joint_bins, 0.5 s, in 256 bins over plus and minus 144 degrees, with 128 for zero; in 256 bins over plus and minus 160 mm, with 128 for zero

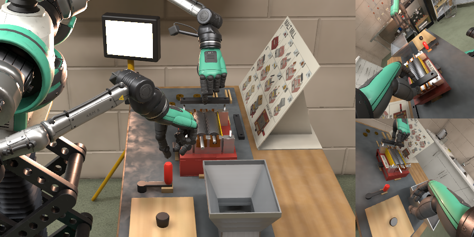R joints -27 82 44 132 89 -63 3, 415 -270 203, 0 0 -100, 82 57 0, 18, tips 15 31 124, 23 63 125, 6 64 125, -10 40 66, -21 39 60. L joints 114 41 -112 91 132 -53 -56, 512 69 160, -1 0 -100, 0 100 0, 5, tips 15 -34 124, 16 -61 124, 7 -45 62, -10 -43 56, -22 -42 51. Torso joints 215. Base. Camera 385 -1299 858, 3 87 -49, 100 -4 0

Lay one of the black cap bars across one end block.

128 128 128 128 128 128 128 49 128 128 128 128 128 128 128 128 128 128 128 128 128 128 128 128 128 128 129 127 129 129 0 128 128 128 128 128 128 128 128 128 128 128 128 128 128 128 128 128 128 128
